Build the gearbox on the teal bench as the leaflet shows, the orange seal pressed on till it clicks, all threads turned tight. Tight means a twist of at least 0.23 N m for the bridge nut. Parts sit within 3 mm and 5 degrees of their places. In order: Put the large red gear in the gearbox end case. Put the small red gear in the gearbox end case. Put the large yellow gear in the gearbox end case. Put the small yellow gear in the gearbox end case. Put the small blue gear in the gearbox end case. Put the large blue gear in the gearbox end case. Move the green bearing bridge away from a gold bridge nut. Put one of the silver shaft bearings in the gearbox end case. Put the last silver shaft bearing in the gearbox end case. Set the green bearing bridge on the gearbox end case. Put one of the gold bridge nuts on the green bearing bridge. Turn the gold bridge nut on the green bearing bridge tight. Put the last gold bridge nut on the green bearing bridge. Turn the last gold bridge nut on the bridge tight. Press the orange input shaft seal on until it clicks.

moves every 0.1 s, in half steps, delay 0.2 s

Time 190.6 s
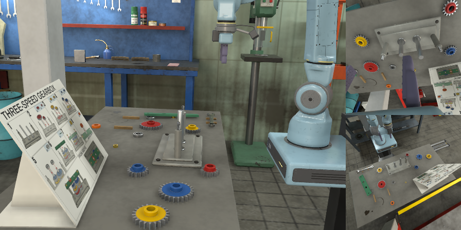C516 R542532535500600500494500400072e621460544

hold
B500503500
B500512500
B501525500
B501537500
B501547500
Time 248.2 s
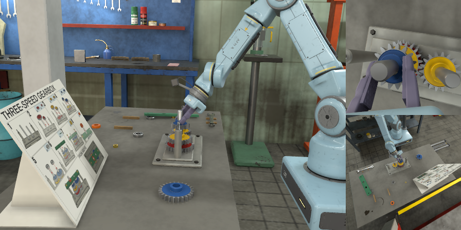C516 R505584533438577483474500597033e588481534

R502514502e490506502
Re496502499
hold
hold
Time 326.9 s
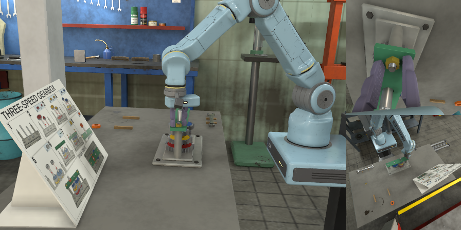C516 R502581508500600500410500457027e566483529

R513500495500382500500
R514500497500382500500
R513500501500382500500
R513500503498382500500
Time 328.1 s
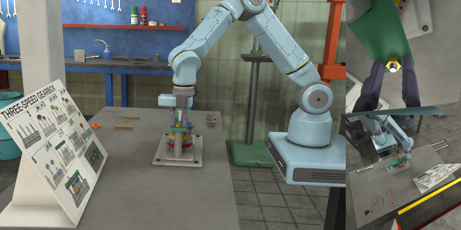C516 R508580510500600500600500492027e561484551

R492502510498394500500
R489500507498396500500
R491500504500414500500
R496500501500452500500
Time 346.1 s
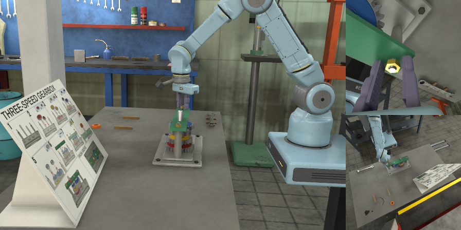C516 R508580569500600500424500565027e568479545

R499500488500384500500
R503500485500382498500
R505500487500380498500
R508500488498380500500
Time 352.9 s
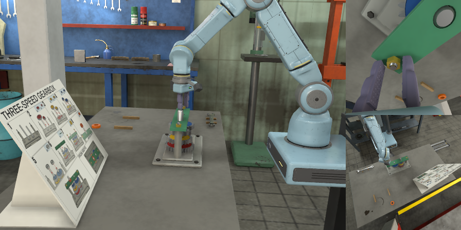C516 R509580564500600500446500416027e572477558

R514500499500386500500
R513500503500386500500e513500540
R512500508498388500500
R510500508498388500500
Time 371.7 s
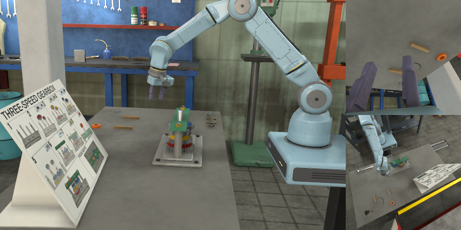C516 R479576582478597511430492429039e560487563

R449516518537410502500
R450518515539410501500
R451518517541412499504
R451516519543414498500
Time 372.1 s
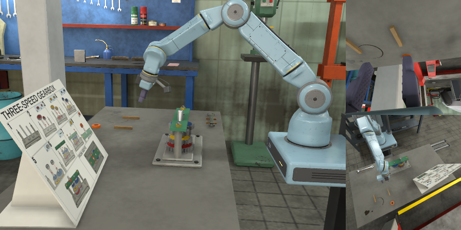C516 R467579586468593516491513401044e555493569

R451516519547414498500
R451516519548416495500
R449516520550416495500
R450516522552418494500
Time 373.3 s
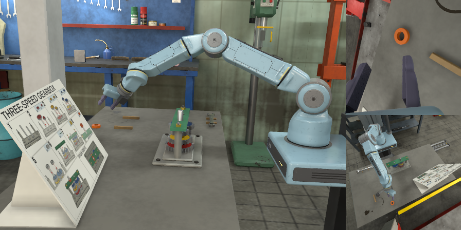C516 R434590601439574529573537557048e540521580

R452538523537462492500
R462540521521480495500
R473538514508492500500
R485522505
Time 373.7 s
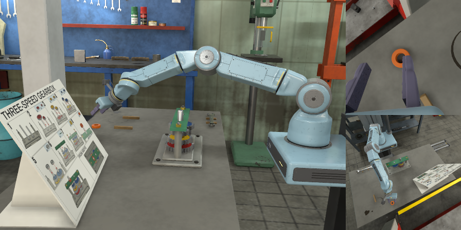C516 R423597606434568531546504589048e534539581

R495508503500500500500
hold
hold
R507518503
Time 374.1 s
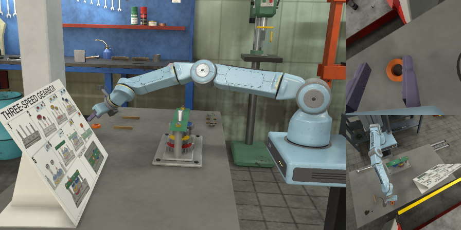C516 R419602608433567532543500590048e532549580

R511534504
R509538502
R504530499
R500516498
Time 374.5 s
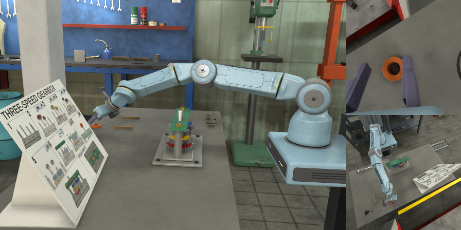C516 R420606609433567532543500590048e532550580

hold
hold
R500500500500500500478
R500500500
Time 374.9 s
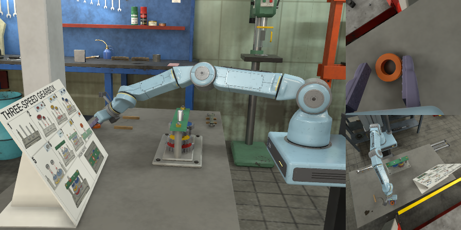C516 R420610609433567532543500590048e531552580

hold
hold
hold
hold
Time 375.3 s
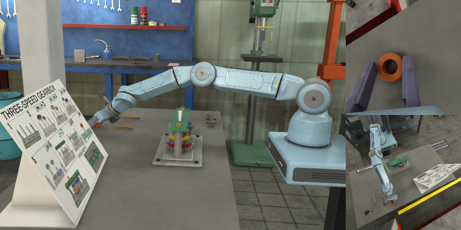C516 R420610609433567532543500590037e531552580

hold
hold
R507476494
R517454486
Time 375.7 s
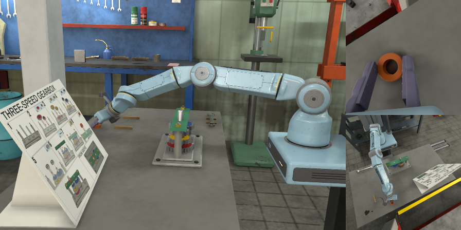C516 R420610609433567532543500590036e531552580

R535448472500502500500e517402494
R548460458e520394481
R558464450500504500500e522390460
R569462443500506500500
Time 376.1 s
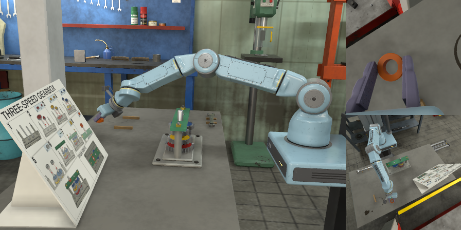C516 R425602604433567532543500590036e534539580

R574464438
R580464435500506498500
R580464435500506498500e541416444
R579466433500506500500e544424457
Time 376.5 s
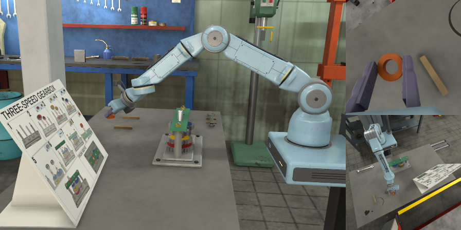C516 R440594592434567534546500589036e539515568

R579466433500506500500e545432463
R577466433502506500500e547438463
R577464433502508500500
R577464431
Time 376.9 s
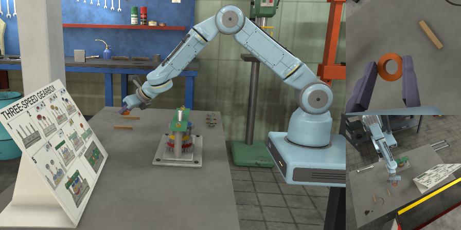C516 R458586577435567537549500587036e549498558

R577464431500506498500
R575464434500506498500
R577464431500506500500
R577464431500506500500
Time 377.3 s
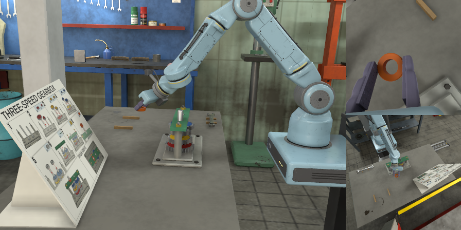C516 R474578563437567540553500585036e560485549

R577466431500506500500
R577468433
R577472433502504500500
R575480434
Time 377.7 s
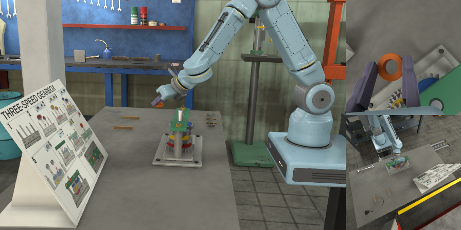C516 R491570549438567542556500583036e573476542

R564490440500504498500
R551502454500502498500
R530508471
R511506487
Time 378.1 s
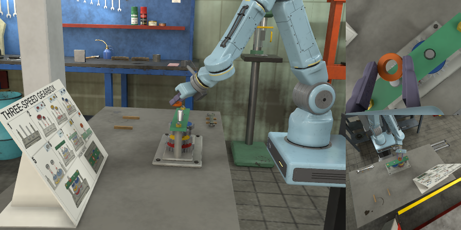C516 R506567536439567543558500581036e584470537

hold
hold
hold
R498510500
R498520500
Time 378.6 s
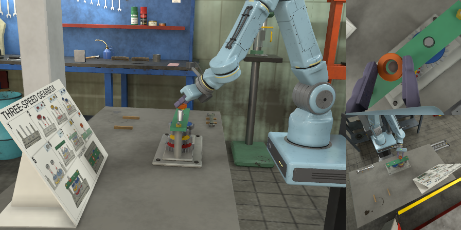C516 R509568533440567543558500581036e585470535

R498522500
R500520500
R500526500
R500530500
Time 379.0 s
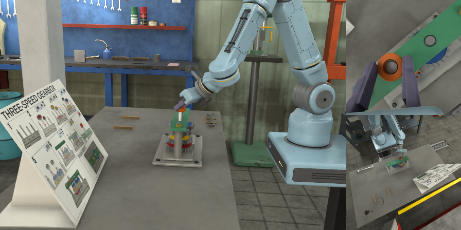C516 R509571533440567543558500581036e582471534

R500526500
R500520500
R500518500
R500516500
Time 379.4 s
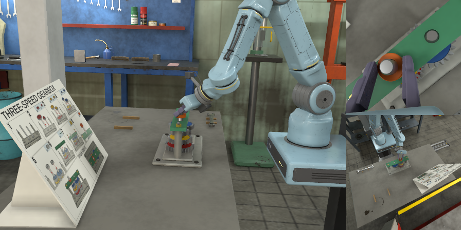C516 R509577533440567543558500581036e578474533

R500516500
R500522500502500498500
R500522502
hold
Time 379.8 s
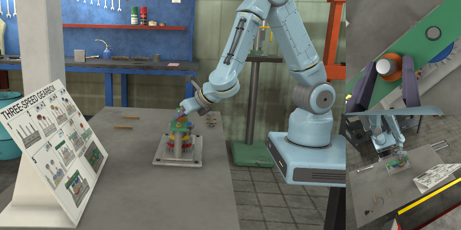C516 R509579533439566543558501581036e576475532

hold
hold
R500512502
R500506502
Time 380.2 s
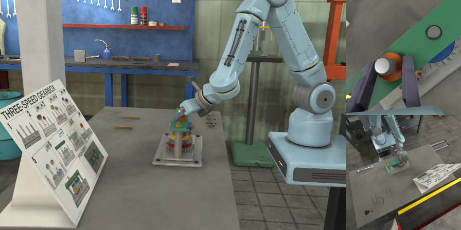C516 R509579533438565543558501581036e575475532

R500500502
R500496502
hold
hold
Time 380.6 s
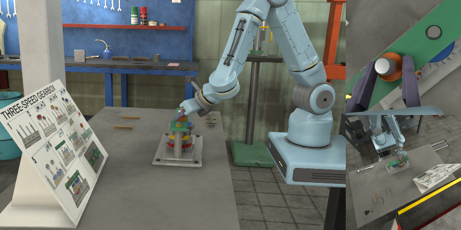C516 R509579533439566543558501581036e576475532

R500496502502502500511
hold
R500496500500500500500
hold
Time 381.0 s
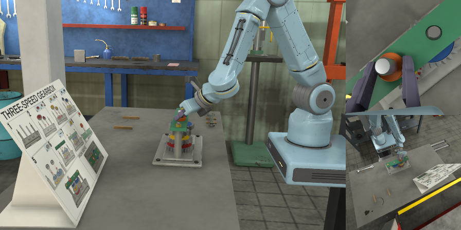C516 R509579533440567543558500581037e576475532

hold
hold
R502500502
R505498503
R508490498
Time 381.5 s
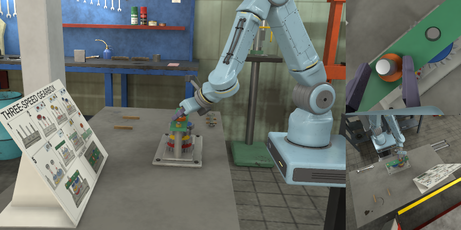C516 R509579533440567543558500581047e576475532

R513482493500500500508
R520466487
R524450486500500500523
R526438490
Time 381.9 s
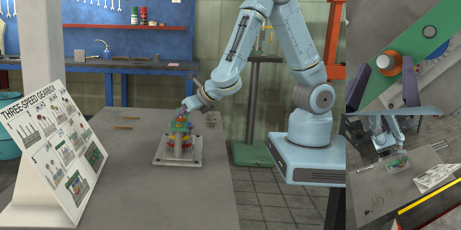C516 R511576532440567543558500581050e579473532

R534432496500500500505
R546438506
R554450512
R546468514
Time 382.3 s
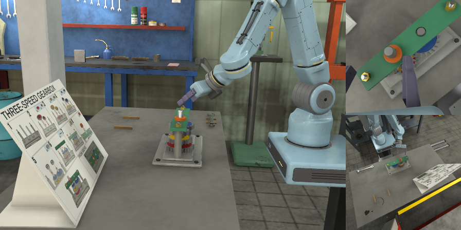C516 R518562531439567543558500582072e592467535

R535480510
R518490506
hold
R500500500
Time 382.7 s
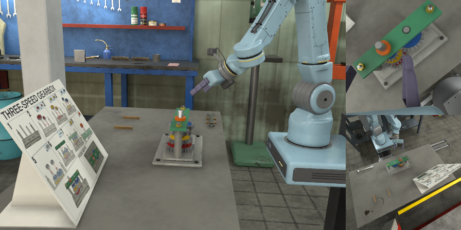C516 R527556533439567543558500582072e606462539

hold
hold
hold
hold
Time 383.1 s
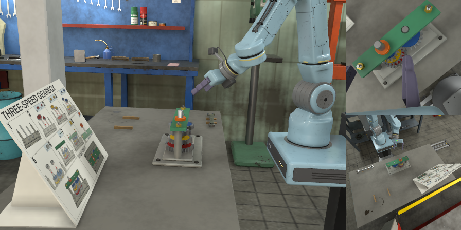C516 R528555533440567543558500581072e607462539

hold
hold
hold
hold
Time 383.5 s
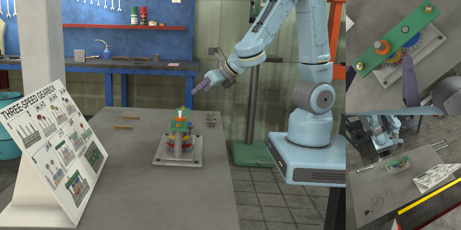C516 R527555533440567543558500581072e607462539

hold
hold
hold
hold
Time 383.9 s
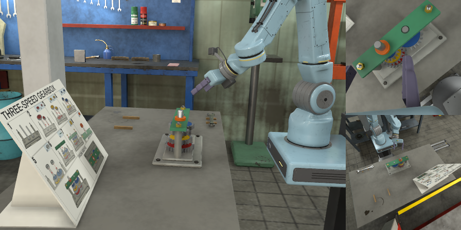C516 R527555533440567543558500581072e607462539

done
